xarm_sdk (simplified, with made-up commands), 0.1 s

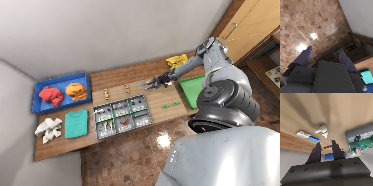R 353 -511 72, 59 29 -75, -43 90 0, 36. L 300 400 179, 0 0 -100, 100 0 0, 94. Base. Camera 190 -53 931, 21 -38 -90, -87 -48 0
right.set_servo_cartesian([352.5, -511.3, 72.2, 179.7, 41.1, -154.7])
right.set_gripper_position(325)
left.set_servo_cartesian([300.0, 400.0, 179.0, 179.8, -0.2, 90.0])
left.set_gripper_position(850)
base.move(0.0, 0.0, 0.0)

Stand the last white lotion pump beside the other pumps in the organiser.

right.set_servo_cartesian([352.8, -511.6, 65.7, 179.8, 41.1, -154.6])
left.set_servo_cartesian([300.0, 400.0, 179.1, 179.8, -0.2, 89.9])
base.move(-0.2, 0.0, 0.0)
